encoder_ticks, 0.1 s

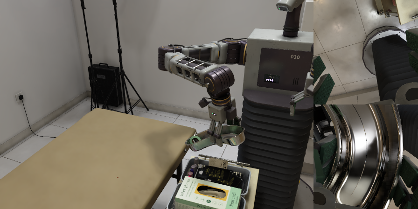R joints 98 39 -88 91 108 -98 168, 566 -140 991, -18 10 -98, -89 41 21, 85. L joints 103 46 -80 115 -74 103 -108, 457 129 1064, 0 0 -100, 0 -100 0, 112. Torso joints 256. Camera 1483 61 1596, -79 -41 -46, -44 90 -4
3160,2495,1044,3078,3273,932,3959,85,3220,2569,1136,3353,1211,3224,815,112,256

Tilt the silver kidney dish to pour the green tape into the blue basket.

3134,2432,1061,3033,3274,974,3975,75,3220,2569,1136,3354,1211,3223,815,112,256
